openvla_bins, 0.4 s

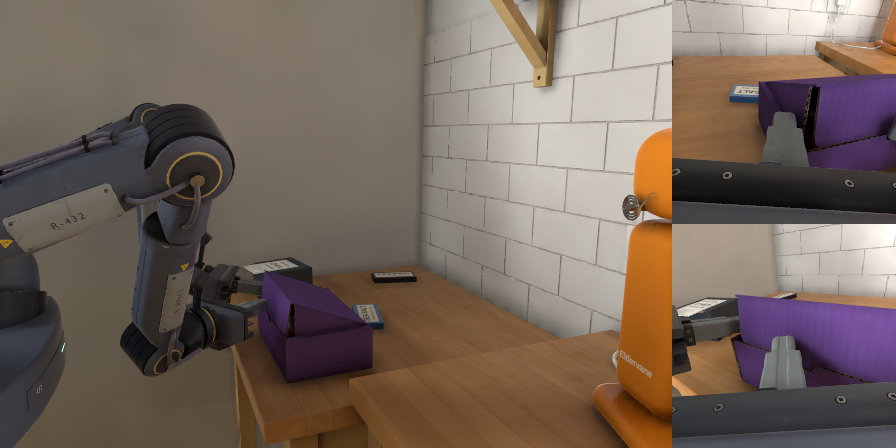R -138 148 901, 57 -12 81, 82 10 -56, 0. L -137 133 1014, 99 15 1, -1 19 -98, 0. Base. Camera 403, -1 -98 -19

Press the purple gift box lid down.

124 89 121 88 124 154 0 128 128 128 128 128 128 0 128 128 128
